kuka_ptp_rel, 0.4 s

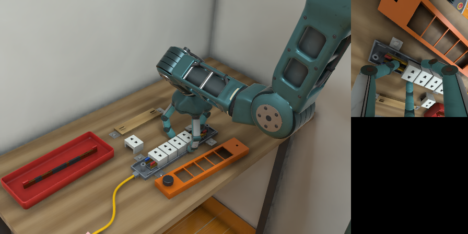R joints -4 4 87 -38 -92 -89, 403 -37 27, 0 4 -100, -3 100 4, 59, tips 0 -35 152, 33 19 153, -34 20 152. Torso joints 734. Base. Camera -174 577 733, 57 -56 -61, -67 -74 5

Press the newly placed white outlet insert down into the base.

PTP_REL {A1 0.00, A2 -0.13, A3 1.65, A4 -0.04, A5 -1.20, A6 -0.93}
GRIP(57.0)
SET_thumb({thumb_x 0.0, thumb_y -1.4, thumb_z -0.1})
SET_index({index_x -0.1, index_y 0.1, index_z 1.0})
SET_middle({middle_x 1.5, middle_y -0.1, middle_z 0.0})
